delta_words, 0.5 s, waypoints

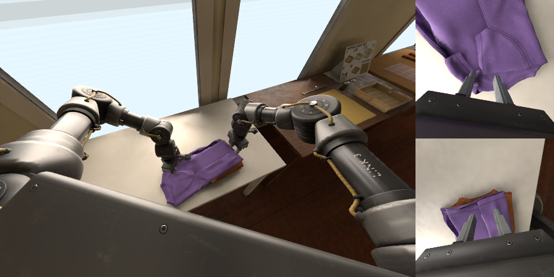R 153 675 412, 0 100 0, 50 0 -86, 40. L -176 709 306, 0 100 0, -25 0 -97, 40. Base. Head 14 54. Camera 787, 0 81 58, 100 0 0

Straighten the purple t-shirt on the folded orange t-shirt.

R left 15 up 7 away 13 L left 7 up 9 away 7 ccw 33 B500500500
